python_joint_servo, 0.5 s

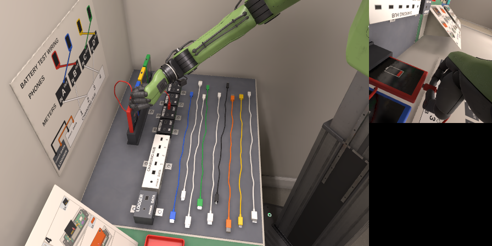R joints -22 46 75 25 -37, 433 -493 172, 81 -49 -30, 51 86 -3, 2, tips 18 35 106, 19 57 108, 7 46 62, -10 44 55. Torso joints 923. Base. Camera 631 219 824, -34 -60 -73, -87 49 0
arm.servo_j([-0.390, 0.808, 1.302, 0.442, -0.640])
arm.gripper.move(0.002)
arm.move_thumb(0.018, 0.035, 0.106)
arm.move_index(0.019, 0.057, 0.108)
arm.move_middle(0.007, 0.046, 0.062)
arm.move_ring(-0.010, 0.044, 0.055)
torso.move(0.923)
base.move(0.000, 0.000, 0.000)

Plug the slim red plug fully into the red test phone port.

arm.servo_j([-0.373, 0.791, 1.263, 0.463, -0.662])
arm.gripper.move(0.000)
arm.move_thumb(0.022, 0.053, 0.094)
arm.move_index(0.022, 0.040, 0.095)
arm.move_ring(-0.010, 0.043, 0.056)
